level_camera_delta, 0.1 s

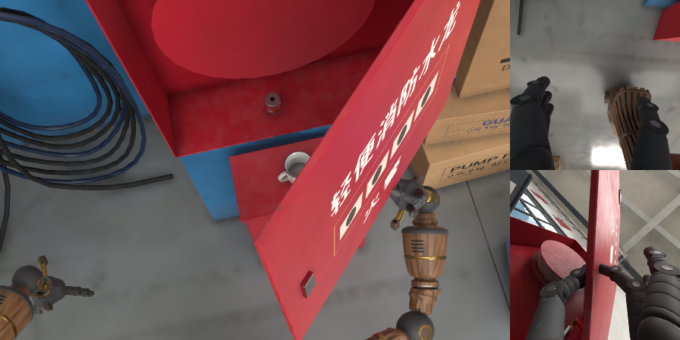R 158 1497 547, -47 -87 -18, 73 -27 -63, 5, tips 0 -12 144, 23 78 145, 0 11 145, -23 83 143. L -749 1792 364, 0 100 0, 98 0 18, 126, tips 0 76 145, 23 -74 147, 0 -74 147, -23 -74 147. Camera 1929, -10 92 38, 99 11 0

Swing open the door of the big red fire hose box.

R528500484500486500495t500525485i500500500m500465478r500499500 L500500500
